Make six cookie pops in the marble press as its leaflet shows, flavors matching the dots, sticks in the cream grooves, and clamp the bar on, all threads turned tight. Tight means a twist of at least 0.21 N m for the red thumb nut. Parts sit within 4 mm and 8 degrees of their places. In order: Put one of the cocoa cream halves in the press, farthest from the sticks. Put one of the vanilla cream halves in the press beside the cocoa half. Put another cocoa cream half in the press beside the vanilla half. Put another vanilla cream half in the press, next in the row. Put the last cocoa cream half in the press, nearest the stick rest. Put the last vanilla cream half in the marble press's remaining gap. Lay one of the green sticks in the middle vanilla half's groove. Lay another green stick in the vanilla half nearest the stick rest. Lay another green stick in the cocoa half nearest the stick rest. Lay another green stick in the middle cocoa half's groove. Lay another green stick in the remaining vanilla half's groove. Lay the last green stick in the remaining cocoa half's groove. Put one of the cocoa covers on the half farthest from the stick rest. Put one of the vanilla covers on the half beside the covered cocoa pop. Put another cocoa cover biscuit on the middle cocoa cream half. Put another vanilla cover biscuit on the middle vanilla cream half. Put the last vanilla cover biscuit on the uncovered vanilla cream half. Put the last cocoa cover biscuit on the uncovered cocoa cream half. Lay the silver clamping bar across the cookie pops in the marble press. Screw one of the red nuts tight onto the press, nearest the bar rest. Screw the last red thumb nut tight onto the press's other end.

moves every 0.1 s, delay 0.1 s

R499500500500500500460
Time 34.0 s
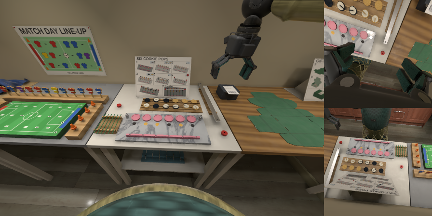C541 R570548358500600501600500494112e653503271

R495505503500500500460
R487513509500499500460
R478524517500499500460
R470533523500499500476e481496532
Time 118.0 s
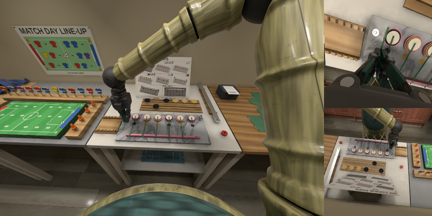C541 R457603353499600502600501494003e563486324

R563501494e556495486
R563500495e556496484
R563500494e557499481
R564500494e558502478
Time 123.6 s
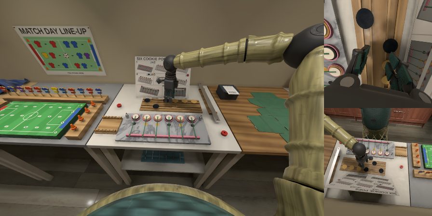C541 R511607404500600500530500595052e606516333

R489500520502487500500e487509510
R496500508
hold
R500499500
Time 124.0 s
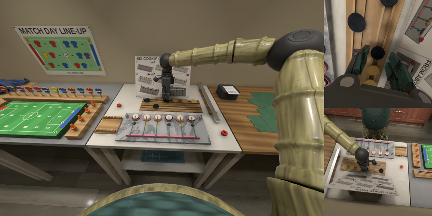C541 R508607412500600501515499599052e599520338

hold
R500503500
R500509500
R501514500
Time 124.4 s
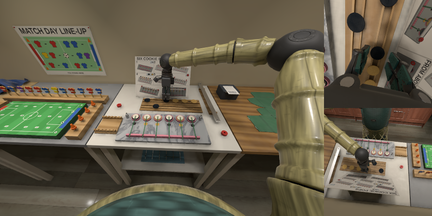C541 R508609412500600501515499599052e599521339

R501514500
R501511499
R500508499500500501500
R499506500
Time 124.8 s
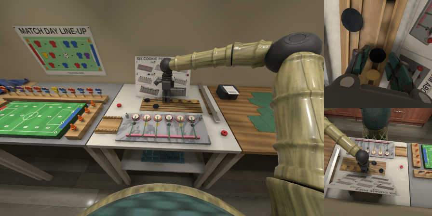C541 R508613412500600501515499599052e599522339

R500503500
R500501499
hold
R500500500
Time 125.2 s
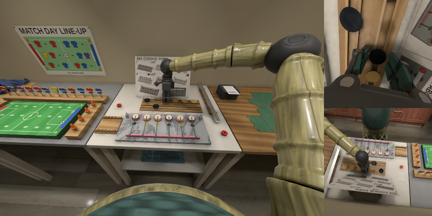C541 R508615412500600501515499599052e600523340

hold
hold
R499500500500500500488
hold
hold
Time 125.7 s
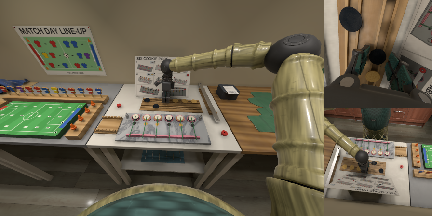C541 R508615412500600501515499599049e599523340

hold
R500501500500500499497
hold
hold
